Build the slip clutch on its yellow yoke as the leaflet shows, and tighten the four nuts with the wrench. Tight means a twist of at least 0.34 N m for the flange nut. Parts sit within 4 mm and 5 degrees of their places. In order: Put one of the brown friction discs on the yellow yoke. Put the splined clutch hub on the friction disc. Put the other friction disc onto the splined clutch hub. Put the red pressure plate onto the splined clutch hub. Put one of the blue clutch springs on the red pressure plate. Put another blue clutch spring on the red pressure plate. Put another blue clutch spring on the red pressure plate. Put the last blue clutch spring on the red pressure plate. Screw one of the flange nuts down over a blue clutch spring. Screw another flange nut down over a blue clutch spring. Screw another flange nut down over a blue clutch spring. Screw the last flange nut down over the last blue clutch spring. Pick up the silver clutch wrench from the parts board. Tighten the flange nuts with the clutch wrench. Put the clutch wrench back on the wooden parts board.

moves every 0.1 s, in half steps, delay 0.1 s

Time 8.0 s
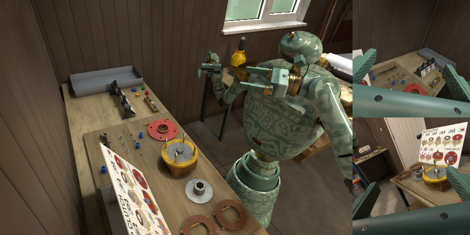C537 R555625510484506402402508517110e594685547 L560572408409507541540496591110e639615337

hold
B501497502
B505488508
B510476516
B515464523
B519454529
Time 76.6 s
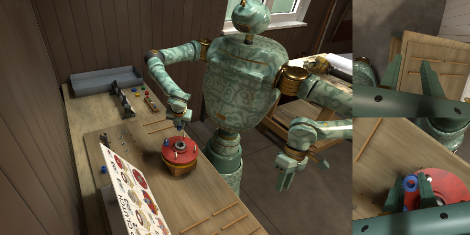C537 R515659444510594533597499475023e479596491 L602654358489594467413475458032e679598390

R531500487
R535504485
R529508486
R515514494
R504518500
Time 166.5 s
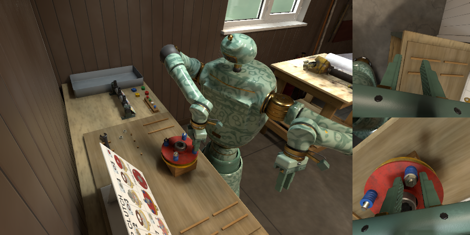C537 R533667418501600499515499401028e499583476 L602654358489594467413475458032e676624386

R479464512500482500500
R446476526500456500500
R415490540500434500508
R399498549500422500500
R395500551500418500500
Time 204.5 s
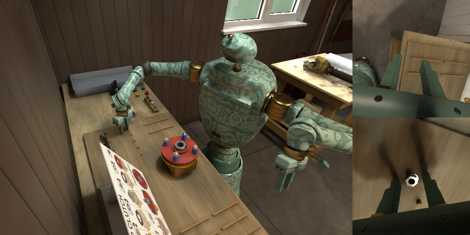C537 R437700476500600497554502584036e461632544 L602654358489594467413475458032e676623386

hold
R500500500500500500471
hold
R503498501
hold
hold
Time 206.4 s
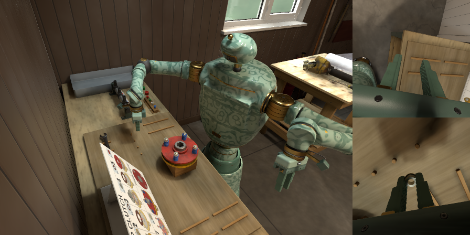C537 R465683464500600498465502594016e460626537 L602654358489594467413476458032e676623386

R607454453499396498500e496482433
R607454453499396498500
R605456454501396497500
R607456453499396498500
R607456453499398498500
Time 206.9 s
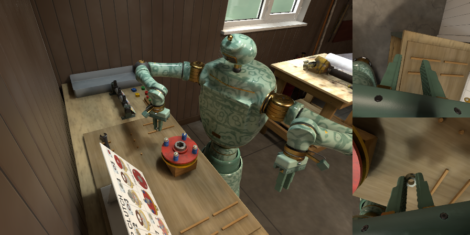C537 R493672452502600499403502523016e461622516 L602654358489594467413476458032e676624386

R598458458499404498500
R585464463499416498500
R565472472499436498500
R543482482499458498500
R521492493500480500500
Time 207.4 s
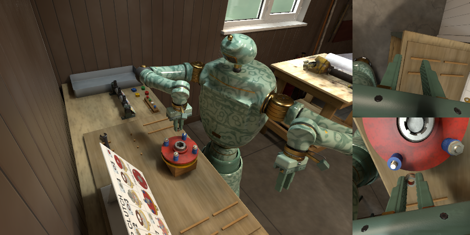C537 R516662443503600499414502449016e467620496 L602654358489594467413476458032e676624386

R508498498
hold
hold
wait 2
R498498501
hold
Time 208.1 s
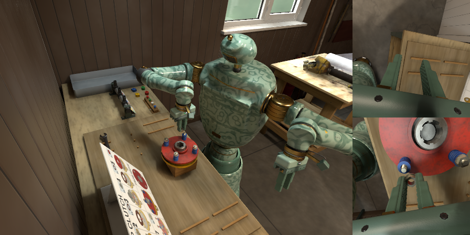C537 R517662442503600499416502445016e467620495 L602654358489594467413475458032e676624386

R498500501
hold
hold
hold
R516500495498498501500
R531502489
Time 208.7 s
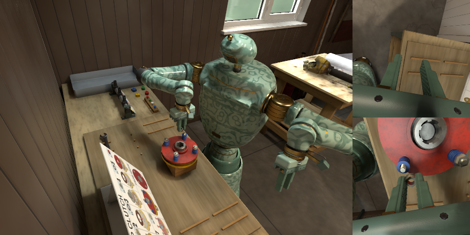C537 R518662442502600499417501445016e468620495 L602654358489594467413475458032e676624386

R525506491
R511512496
R503518501499500498500
R501516502
R500508500
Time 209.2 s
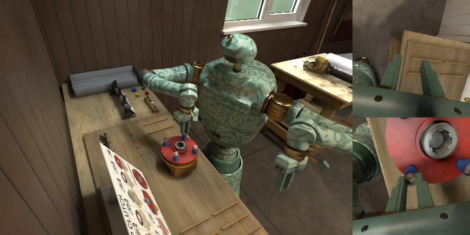C537 R521665440503600498417501445016e469622492 L602654358489594467413476458032e676624386

hold
hold
hold
R501500502500546500500
R501500502500594500500
R501500502500612500500
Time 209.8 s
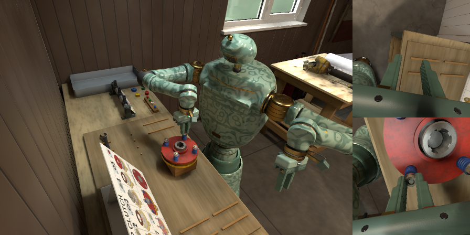C537 R521666440502600498406502465016e469618493 L602654358489594467413475458032e676624386

R501500502500612500500
R501500502500612500500
R501500502500614500500
R501500502500614500500
R501500502500612500500
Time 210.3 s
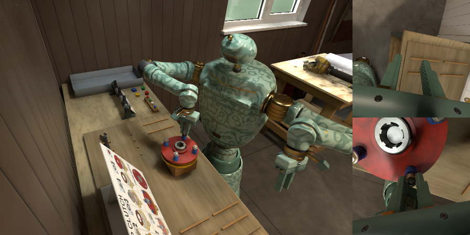C537 R521666440501600498424502565016e471605494 L602654358489594467413476458032e676624386

R501500502502612499500
R501500502502614499500
R501500502500614500500
R501500502500614500500
R501500502502612499500
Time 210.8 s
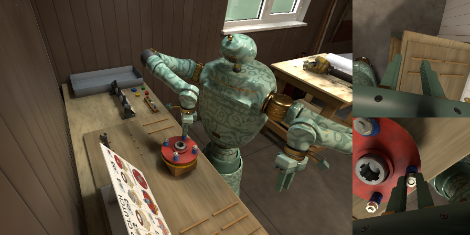C537 R522666440500600499518501598016e476592494 L602654358489594467413475458032e676624386

R501500502502612499500
R501500502500614500500e534450499
R501500502500614500500
R501500502502612499500
R501500502502612499500e531466498
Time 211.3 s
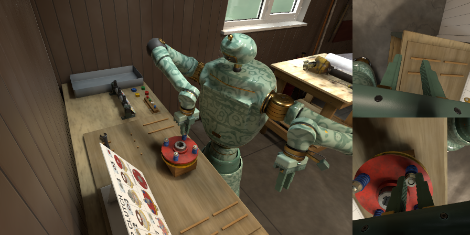C537 R522666440501600500595499532016e485580494 L602654358489594467413475458032e676624386

R501500502500612500500e516484500
R501502502500614500500e502500499
R501502502500614500500e496504500
R500502500500614500500e497502499
R500502500500614500500e497502499
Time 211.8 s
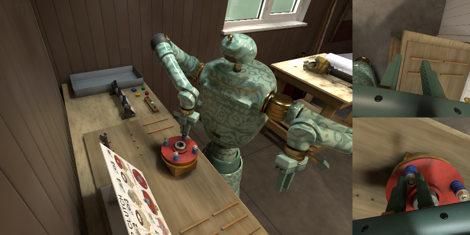C537 R522666440502600500575499434016e487578495 L602654358489594467413475458032e676624386

R500502500500606500500e496504500
R500502500500566500500
R500502500500524500500
hold
hold
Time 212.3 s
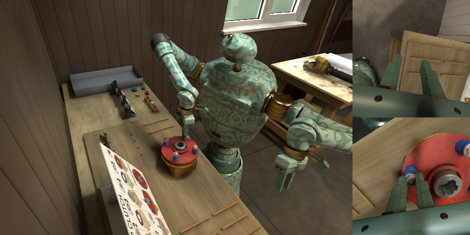C537 R522666440502600500523499403016e487577495 L602654358489594467413475458032e676623386

R500502500500498500512
hold
hold
hold
R501498502500474500500
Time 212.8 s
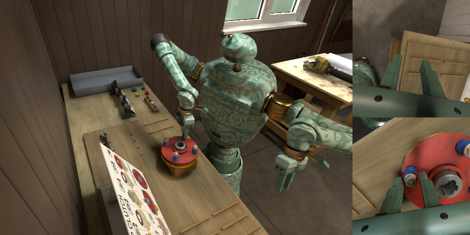C537 R522667440502600500523499403028e487578495 L602654358489594467413475458032e676624386

R501498502500428500500
R501498502499394498500
R500498500497384499500
R500498500498384501500
R501498502498384501500
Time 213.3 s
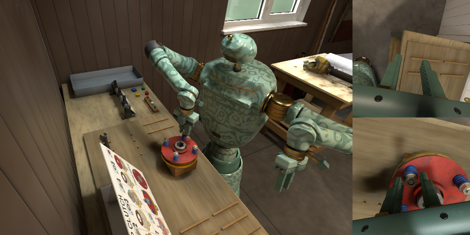C537 R522666440502600500590498457028e478589495 L602654358489594467413475458032e676624386

R500498500500384500500
R498500501500384500500
R500500500500382500500
R501500502500382500500e483556491
R501500502500382500500
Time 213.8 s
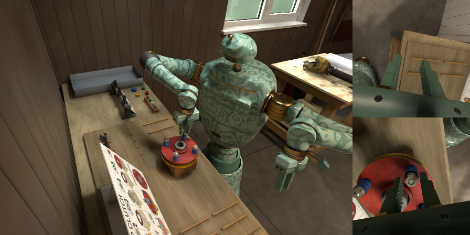C537 R522666440502600500579499561028e472602494 L602654358489594467413475458032e676624386

R501500502500384500500
R500500500498382501500
R500500500498384501500
R501500502500382500500
R501500502500384500500e496554493
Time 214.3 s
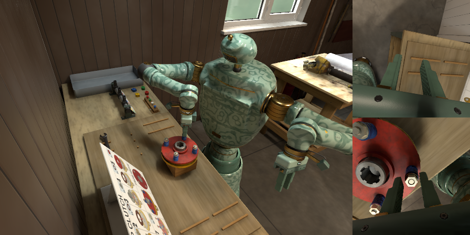C537 R521666441501600500483501599028e470615492 L602654358489594467413475458032e676624386

R500500500500382500500
R500500500500382500500
R503500501500384500500
R501500502498384501500e507552489
R501500502498382501500
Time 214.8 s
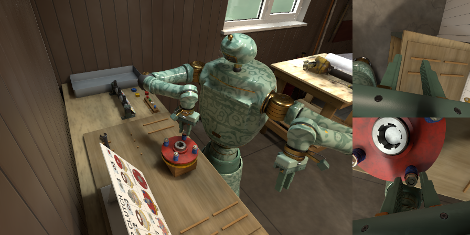C537 R521666441501600499405501530028e470629490 L602654358489594467413475458032e676624386

R500500500500384500500e506532494
R500500500500384500500e503510498
R501500502500384500500e500502500
R499500503500408500500e498500501
R498498501500454500500
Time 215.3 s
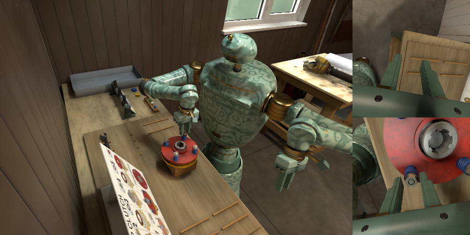C537 R521666441502600499424501435028e471633490 L602654358489594467413475458032e676624386

R500498500500490500479
R503498501500500500500
hold
hold
R500500500500528500500
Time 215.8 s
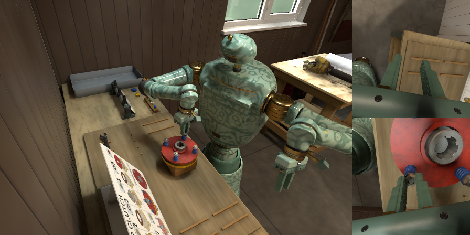C537 R521666441502600499428501431016e471633489 L602654358489594467413475458032e676624386

R500500500500574500500
R500500500500606500500
R500500500500616500500
R500500500501618502500e499454505
R500500500501620502500
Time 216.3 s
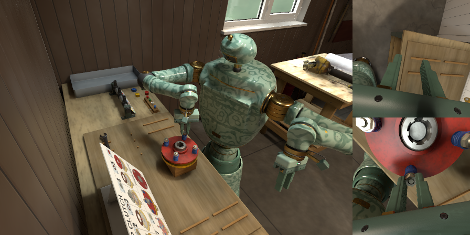C537 R521666441501600499401502514016e469622491 L602654358489594467413475458032e676624386

R500500500500618500500
R500500500500618500500
R498500501501616502500
R498500501500618500500
R498500501500618500500
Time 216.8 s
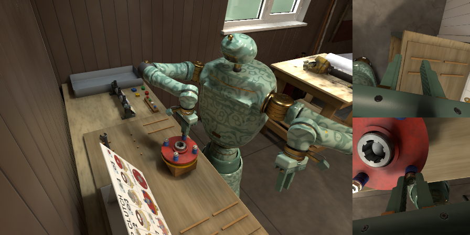C537 R522666440501600499467501594016e470609493 L602654358489594467413475458032e676624386

R498500501501618502500
R499500503501618502500
R499500503500618500500
R499500503502618499500
R499500503502620499500
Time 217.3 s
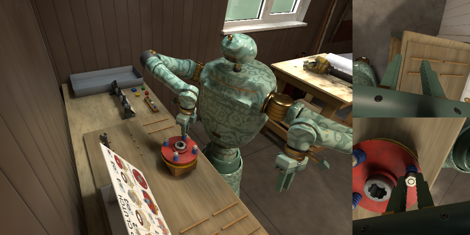C537 R522666440501600499569500572016e475595495 L602654358489594467413475458032e676624386

R499500503503618501500
R499500503503616501500
R499500503502618499500
R501500502502620499500
R502500503503616501500
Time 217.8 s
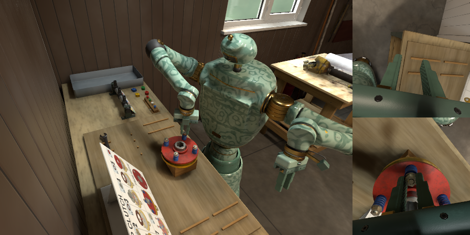C537 R522666440502600499596498471016e483582495 L602654358489594467413475458032e676624386

R501500502500618500500e531466498
R501500502500618500500e516482500
R501500502500618500500e508494498
R501500502500618500500e506494499
R503500501502618499500
